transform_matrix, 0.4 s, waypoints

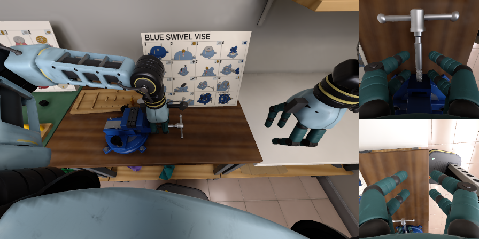R 326 -226 165, 0 0 -100, -99 -16 0, 36, tips 19 -26 131, 19 26 131, -19 26 131, -19 -26 131. L 341 122 66, 3 -2 -100, -98 -20 -2, 29, tips 19 23 131, 19 -23 131, -19 -23 131, -19 23 131. Base. Camera 123 13 455, 55 11 -83, 19 -98 0
right matrix: 0.163 -0.987 -0.001 0.326 -0.987 -0.163 -0.002 -0.226 0.002 0.002 -1.000 0.165; gripper: 0.036; thumb: 0.019 -0.026 0.131; index: 0.019 0.026 0.131; middle: -0.019 0.026 0.131; ring: -0.019 -0.026 0.131
left matrix: 0.199 -0.980 0.025 0.341 -0.980 -0.199 -0.015 0.122 0.020 -0.022 -1.000 0.066; gripper: 0.029; thumb: 0.019 0.023 0.131; index: 0.019 -0.023 0.131; middle: -0.019 -0.023 0.131; ring: -0.019 0.023 0.131
base: 0.000 0.000 0.000

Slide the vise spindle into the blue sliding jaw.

right matrix: 0.644 -0.765 0.003 0.332 -0.765 -0.644 0.002 -0.180 0.000 -0.004 -1.000 0.156; thumb: 0.019 -0.027 0.131
left matrix: 0.201 -0.979 0.016 0.341 -0.979 -0.202 -0.025 0.123 0.028 -0.011 -1.000 0.075
base: 0.000 0.000 -0.001
